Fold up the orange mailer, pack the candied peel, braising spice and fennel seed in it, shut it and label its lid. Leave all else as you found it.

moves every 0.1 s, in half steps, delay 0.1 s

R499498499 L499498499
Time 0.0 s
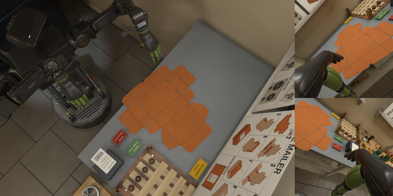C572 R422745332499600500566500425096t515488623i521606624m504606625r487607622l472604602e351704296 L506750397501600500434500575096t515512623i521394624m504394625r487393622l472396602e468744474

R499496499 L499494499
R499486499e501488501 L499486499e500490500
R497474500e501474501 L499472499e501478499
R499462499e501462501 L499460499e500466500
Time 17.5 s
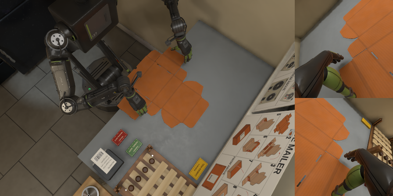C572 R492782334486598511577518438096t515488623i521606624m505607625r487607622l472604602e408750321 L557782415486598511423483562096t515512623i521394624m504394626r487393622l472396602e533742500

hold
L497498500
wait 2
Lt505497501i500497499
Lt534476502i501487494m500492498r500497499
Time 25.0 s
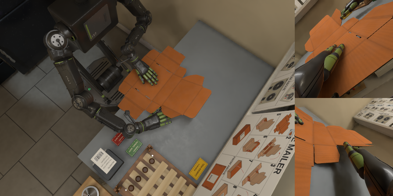C572 R523801316545587521579450536028t556604574i524639602m505654602r483645597l460621588e420759331 L502809387521596481429528565035t556396575i526352591m503341594r481351591l460376584e501781484

R459436498497466503500t499500500i506506492 L495530509i502510512m502513514r503510512
R444422506495462506500i505505491 Li502510512m502513515r503511512
R439426526496464510500i504505491l501500500e466464464 Li502510512m502514516r502512513l500502502
R433444542502474518500i503505491 Li501511511m501514515r502512513
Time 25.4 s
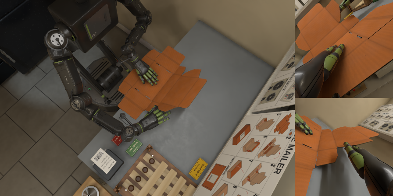C572 R515791316538588527572453551029t555604574i528642599m505654602r483645597l460621587e418753326 L502809387522596480430530564034t556396575i527353593m504342596r482352594l461377586e501781485

R428462550510486522500i502506490 Li501511511m501516517r502513514
R426482555517494526500i502503495l499500500 Lm501517517r502513514
R428496556524500530500i501502498l499503496 Li501512512m501518517r502513513
R436510556530502532500i501500500 Li501512512m501518518l499500500
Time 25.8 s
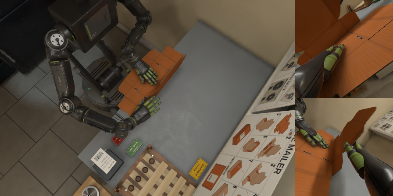C572 R497782328518591538573462556032t555604574i528647590m505654602r483645597l461620589e403751321 L502809387522595479430530564032t556396575i527355595m504344599r482353596l461378587e501782485

R442520555536502532500i501500501 Li501512512m501519518
R454532560537504533500i502498503e474516508 Li501512512r502513513l500499499
R467540567533504532500i501497505 Lm501519518l500499499
R488552567517500520500 Lm501520518r502513513
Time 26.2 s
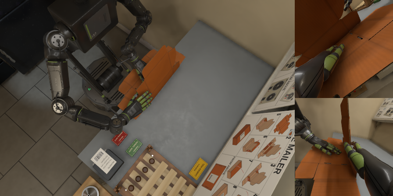C572 R486786339501582558582466546033t555604574i528649588m505654602r483645597l461621588e397753322 L502808386522595479430531564031t556396575i527356596m504345600r482354597l460378586e501781484

R508562563499498507500t501500500i500494508 Li501512511
R515556543484498499500t502500500i500496506m500501498 Lm501520518r502513512
R511542521479496497500t499501500i500494508 Lm501520518
R503528508482496500500i499494508m499498502r500500499 Lm501521518
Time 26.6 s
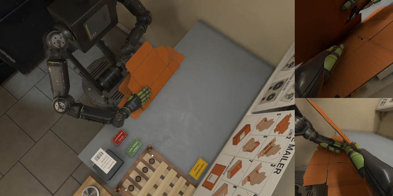C572 R485796351496579561585470544034t558603575i528647590m505656599r483645597l461621588e396758325 L503808386522595479430531564030t556396575i527357597m504346601r482355598l460377585e501781484

Rt498501499i499494509m499497504l499501497 Li501512511
Ri498493510r499499501 Lm502521518
Rt497501499i498492511m499496505l499501497 Lm502521518
Rt497502499m499494506l499501497
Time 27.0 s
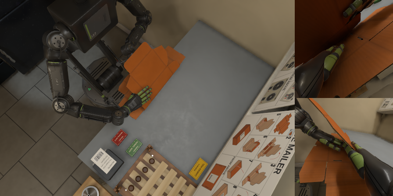C572 R486798351500583556584469545035t557603575i529650589m505657597r483646596l461622587e396759326 L503808386523595479430531564030t556396575i527357597m504346601r482356598l460377585e501781484

R497512506496496510500i498491512m499494507r500498502l499502496
R491488495509496514500i498490512r500498502l499502496 Li500512511m502521519
R483462480521498516500i498491512m499493508l499502495
R486444453512498508500t498502499i499490512l500500499 L491538513518502516500
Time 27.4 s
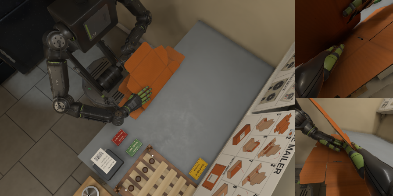C572 R486797351498581559584469544033t557603575i527648591m503655600r482645597l460622587e396759326 L502808386522595479430531564030t556396575i527358598m505346601r483356598l460377585e501781484

R495440431494496495500i501490511m501496504r500501500 Lm500521518r501511510
R520448424479496481500t498502498m501501500l500499500e520462478
R546460425473496473500t497502499i502492507m501503497l500502497e539468484 Lm500521518
R560476430470498473500i501493506m500503496e552478490 Li499511511m500521518r501511510
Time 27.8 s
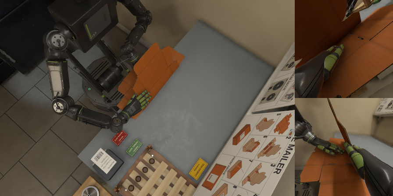C572 R486787340500581558583468546025t555605574i525639602m504650606r482645597l461620589e398753322 L502808386523595479430531565029t556396575i527358598m505347602r483356599l460377585e501781485

R566488433472500475500i501496503m500502497e554484497
R560498430473502476500t501499501 Li499510510r501510510
R549504425472506477500i501507493 Li499509509
R523510418478512483500i501509492 Lr501510509
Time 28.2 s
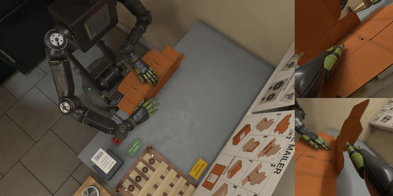C572 R499784324516590541576462553023t553605574i526633607m504653602r482645598l461620589e409749321 L502808386523595479430531565029t556396575i527358598m505347602r483356599l460377585e501781484

R497508414484518488500t501499500i500508492 L492536512r501509509
R467486432486514495500i500504496 L491500516518498516500i499509509
R443458462484506499500 L490456520e516496477
R434440481485500502500t501500500 L503422527509498511500i499509508e526488483
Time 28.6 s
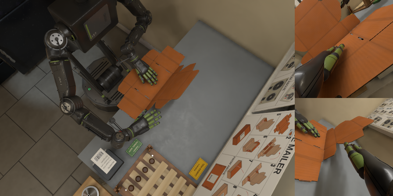C572 R500785306527593526577463551029t555604574i527643598m504653602r482645598l461620588e408747320 L502807387522596480430529565027t556396575i527359600m505349604r483358601l460377585e501781484

R434438486486498504500 L522406533501498501500i499500500m499516511r500498498e531482496
R457458494492498503500 L532400537496498496500i501492492m499493495r499493494e534478504
R483484501 L532406537493500493500i501490490m499484488r499492492e534476507
R499498501 L522438523495500493500m500484487r499495494
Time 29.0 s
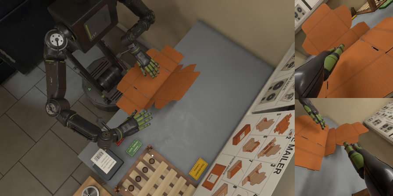C572 R487774302526595517578469555030t556604574i527644597m504653602r482645598l461620588e395742316 L504788394521596482428528564016t556396575i526364605m504367619r483361604l460377585e507778483

Lm500491491r500500499
L500496503m500493493r500497496
Li500499499
hold
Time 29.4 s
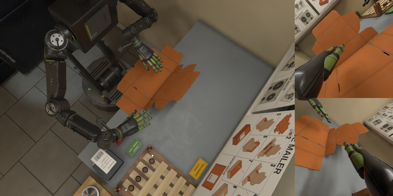C572 R487774302525595518578469555030t556604574i527644597m504653602r482645598l461620588e395742316 L507781396523595480429531564028t556396575i527357598m504349605r483359603l460377585e510776484

hold
hold
R500498503 L503500503
hold
hold
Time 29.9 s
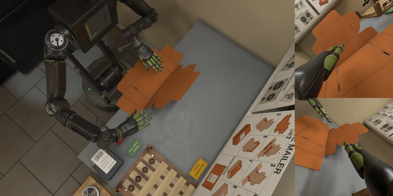C572 R487774302525595518578469555030t556604574i527644597m504653602r482645598l461620588e395742316 L507781396523595480429531564030t556396575i527356597m504346602r483358602l460377585e510776484

hold
R500494503e499490499 L499494501
R500480503e499478499 L499482501e500482500
R499462501e499464499 L500466503e501466501
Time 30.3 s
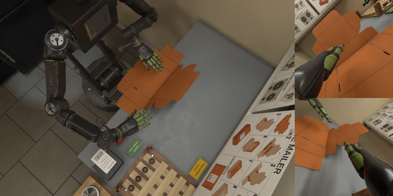C572 R487773302525595518578469555029t556604574i527644597m504653602r482645598l461620588e395741316 L507780396523595480429531564030t556396575i527356597m504346602r483358602l460377585e510776484

R500452503e500458500 L500454503e501458499
R500448503e501454499 L500448503e501456496
R500452503e501456499 L499452501e500458497
R497462503e501460501 L499462501e499458504
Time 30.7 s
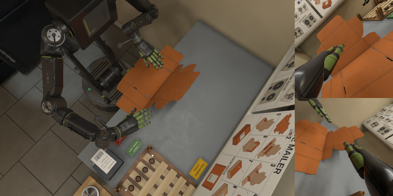C572 R487763302525595518578469555029t556604574i527644597m504653602r482645598l461620588e395733316 L507770396523595480429531564030t556396575i527356597m504346602r483358602l460377585e510768484

R499480504e501476501 L499480504e498470509
hold
hold
hold
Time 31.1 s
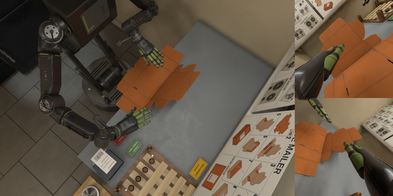C572 R487760302525595518578469555029t556604574i527644597m504653602r482645598l461620588e395727316 L507767397523595480429531564030t556396575i527356597m504346602r483358602l460377585e510761485

R499494501
hold
B494499502
B481496505
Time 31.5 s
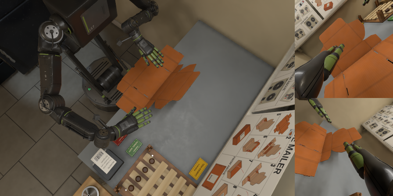C572 R487760302525595518578469555029t556604574i527644597m504653602r482645598l461620588e395727316 L507767397523595480429531564030t556396575i527356597m504346602r483358602l460377585e510762485

B465493508
B455491510
B452490511
B457491510
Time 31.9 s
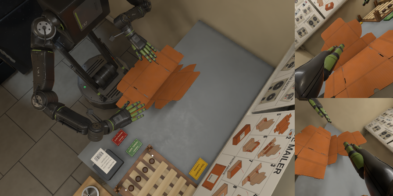C572 R476759312525595518576469557029t556604574i527644597m504653602r482645598l461620588e385727321 L494767407524595480428531562030t556396575i527356597m504346602r483358602l460377585e497762493

B470494507
B488498503
L514504494500500503500
hold
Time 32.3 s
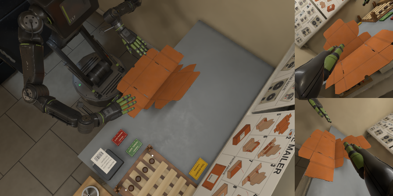C572 R468759318525595518575469558029t556604574i527644597m504653602r482645598l461620588e377727327 L484766413525595480427532560030t556396575i527356597m504346602r483358602l460377585e484762501

hold
hold
hold
hold
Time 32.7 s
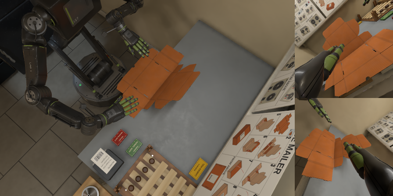C572 R470760317524595519575469558029t556604574i527644597m504653602r482645598l461620588e377727327 L486767412524595481427531560030t556396575i527356597m504346602r483358602l460377585e485762500

hold
hold
hold
Lm500498498r499496495
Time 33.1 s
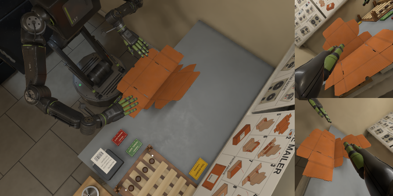C572 R470760317524595519575469558029t556604574i527644597m504653602r482645598l461620588e377727327 L486767412524595481427531561030t556396575i527356597m504346602r483358602l460377585e485762500

Lt510507504i499505506m500500499
Lt522532520i497513513m500512510r500502502l501501501
Lt513562538i495528522m500527519r503516513l504505506
Lt480585544i496527519m500539519r504524517l508511512
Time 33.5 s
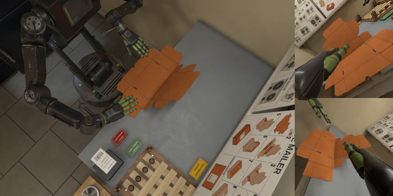C572 R470760317524595519575469558029t556604574i527644597m504653602r482645598l461620588e377727327 L486767412524595481427531561040t572414586i525365606m504354610r483360604l461378586e485762500

Lt442585529m500533511r504525514l509512512
Li499513506m500520504r502517507l507512510
Lt467526499
Lt489510497r500505501l502505503
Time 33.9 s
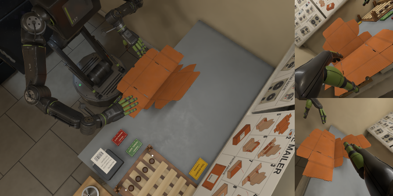C572 R470760317524595519575469558029t556604574i527644597m504653602r482645598l461620588e377727327 L486767412524595481427531561096t522506625i522391623m504392625r487389621l470393600e485762500

Rr500502497 Lt496504499r500504500
Rt507495503i499497504m500499502r500502498 Lt498503499l502502501
Rt521473517i498488512m500490510r501500500
Rt518444535i496473522m500477517r503486513l502498502
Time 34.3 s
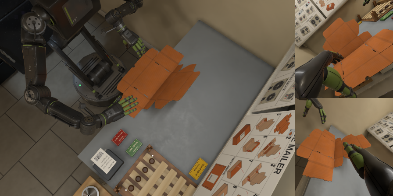C572 R470760317524595519575469558031t560601576i526642599m504653603r482646597l461620588e377727327 L486767412524595481427531561096t515513623i521394624m504393625r487393622l472397602e485762500

Rt488419544i496472520m500462519r504479518l506493508
Rt443410533i497481512m500467512r504473517l508491509 Ll500500501
Ri498486507m500478506r503478511l508489509
Rt463467500r502483507l505492506
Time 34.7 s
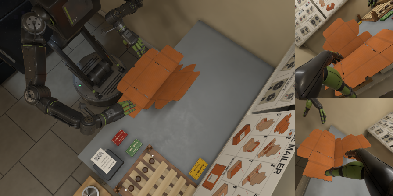C572 R470760317524595519575469558096t529499626i522611622m504610624r487616618l469610598e377727327 L486767412524595481427531561096t515513623i521394624m504393625r487393621l472397603e485762500

Rt488488497l503494504 Ll499498499
Rt495496498
hold
Rr500499500
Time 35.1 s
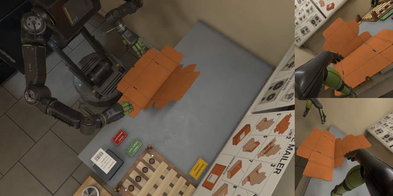C572 R470760317524595519575469558096t516488623i521606624m504607625r488608622l472604602e377727327 L486767412524595481427531561096t515513623i521394624m504393625r487393621l472395602e485762500

Rt499499500
R503498508497498503500t499514502i500488501m500491500r500491500l500494503 L499502501497502497500t500489502i500513502m500509501r500509500l501506503
R512500522488494513500t500518502i500484501m500488500r500488500l500492505 L501514499488504489500t500485502i500517502m500513501r500512500l501509505
R523502537480490522500t500515501i500487501m500489500r500488500 L504526498479508481500t500486501i500514501m500512500r500512500
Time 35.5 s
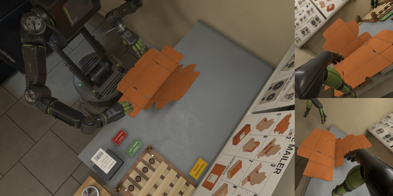C572 R471760318520597516575474561082t515499625i521594625m504599625r488599622l472599605e379726327 L486768411527593477429536560086t515505624i521406626m504401626r487401622l472400605e484762503

R529502542477490525500t500510500i500488500m500488500r500488500l500495503 L503530500476510479500i500509499m500511499r500512500l500506503
R528502544476488527500t500509500i500489500m500488500r500488500l500486503 L501532501476512479500t500495500i500503500m500504500r500505500l500509503
R528504544477490525500t500505500i500497500m500488500r500489500l500492503 L501534499478512477500t500500498i500502500m500505500r500505500l500505502
R532508548481492521500t500504500i500497500m500495500r500495500l500492501 L501536499476512476500t500499498m500504500r500503500l500504501e489488542
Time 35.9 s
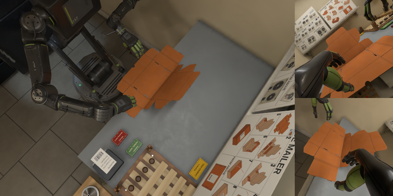C572 R475761326503600502573497568059t515510625i521582626m504586625r488586622l472588609e386724326 L488774410538584462439554558068t515494626i521413626m504410625r487411622l472409609e482760513

R542520564489494512500t500499500i500499500m499500500r500497500l500496500 L501536499475512477500t500501500i500504500l500502500e490490532
R549528580t500507499i500493499m500500499 L500544500476510479500t500501500i500501500m500501500e486496525
R553532585t500499500i500499500m500499500 L495560506479506481500t500494500i500502500m500501500
R552534582t500508499i500495500m500495500 L489574512482502484500t500483499i500506500m500504500
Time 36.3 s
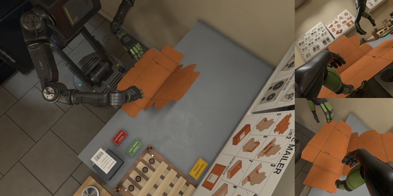C572 R485766340495600495570507571051t515514624i521578625m504583625r488581622l472582609e397724329 L489782409548568445455573551066t515496625i521416626m504414625r487414622l472412609e479758521

R554542578t500499500i500502500m500498500 L488578513484500485500t499500500i500499500m500501500
R555550574t500499500 L491566510484500488500t500503500
R559552569e556518540 L500536503488500492500
R557556562 L504514498494500495500
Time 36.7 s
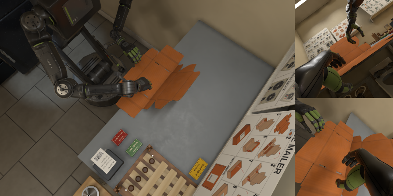C572 R497776356495600495570507571051t515514624i521580625m504580625r488581622l472582609e408729336 L487797411554556437463583542061t515491625i521415626m504415625r487414622l472412609e472762520

R544566547
R526572531 L501498499
R509556514 L499496499
R502536504
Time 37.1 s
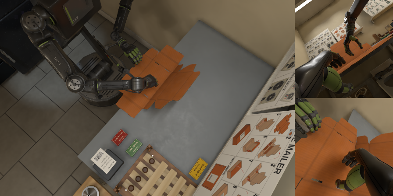C572 R505791365495600495570507571052t515514624i521580625m504580625r488581622l472582609e418734345 L488797410555554436465584541062t515492625i521415626m504415625r487414622l472412609e472763519

R497528500
R497522500
R496514499
hold
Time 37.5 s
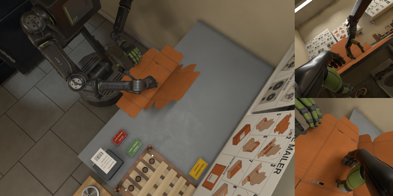C572 R506795366496600496570506571051t515514624i521579625m504580625r488581622l472582609e419737348 L488797410555554437465584541062t515492625i521415626m504415625r487414622l472412609e472763519

Ri500502501m500501501
Ri500503501
hold
Ri499504501m500502501
L499498499
Ri499505501 L500498497
Rm500502501
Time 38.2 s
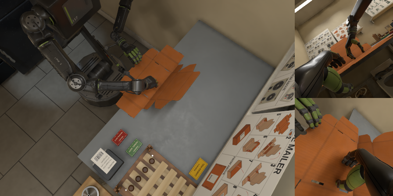C572 R506795366497600496570505571051t515514624i521578625m504580625r488581622l472582609e418737348 L488797410555554437465584541062t515492625i521415626m504415625r487414622l472412609e472763519

hold
Ri499505500m500502500
Ri499506500 Lt500503500i500497500m500497500r500498500l500498500
R496516499 L518496484t500515500i500485500m500485500r500486500l500491497
R496518499m500502501 L539492463t500517499m500482500r500486500l500489496
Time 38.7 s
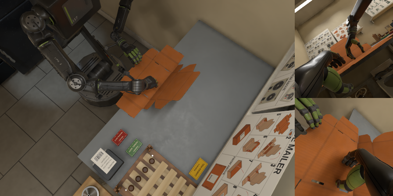C572 R505795366497600496570505571051t515514624i521579625m504580625r488581622l472582609e418737348 L489797409555554437465584541072t515497625i521409626m504410625r487409622l472409608e472763518

R496520499 L540480461r500489500l500491496e524498476
Ri499507501 L523466478t500505499i500495499r500494500l500494497
L512454489504500504500
R496520499496502504500m499503501 L511444491509500508500
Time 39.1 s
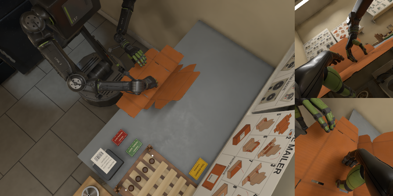C572 R506795366497600497570504571051t515514624i521578625m504580625r488581622l472582609e418737348 L494792403555555437464584541096t515509624i521398625m504397625r487397622l472399604e476763515

L518442484516500515500
Ri499508500 L527444476522500520500
Ri500508500 L538448464527500521500t500497501e552480466
R494520497i500508500m500503500 L546456458528500523500t500493502e564474450
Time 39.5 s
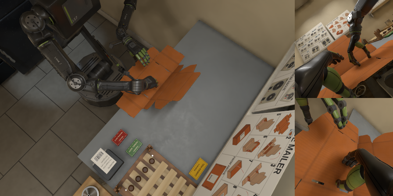C572 R506795366497600496571504571051t515514624i520579625m503580625r488581622l472582609e418737348 L499782400547569446454572552096t514516622i521397625m504397625r487397622l472398603e480760515

L553466453528500523500t501490503
Rm501502501 L561478447527500521500t502487504
Ri501507501 L562494446521500519500t502486504
L560506452518498516500t502487504
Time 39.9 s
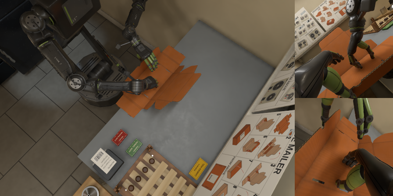C572 R506795365498600496571504570053t515514624i520581625m503582625r488581622l472582609e418737348 L509776391534586461444551565096t514514622i521397625m504397625r487397622l472398603e493754503

Ri501506501m501500501 L552516461513498512500t502488503
R493520502i501506500 L542520471512498508500t502488503
L515508492509500505500t501489503
Ri501506500m501500500 L485490519506504505500e515482511
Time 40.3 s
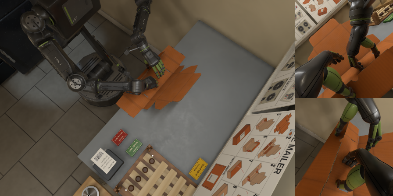C572 R506795365498600497571504570053t515514624i521581625m504581625r488581622l472582609e418737348 L517779385524593471440538571096t516508624i521397625m504397625r487397622l472398603e500750492

L475490534509512508500t500491502
Rm501500501 L482502538515520511500t500494501
L493510537519526512500t498497500
Rm500499501 L499516537523526513500t498500499
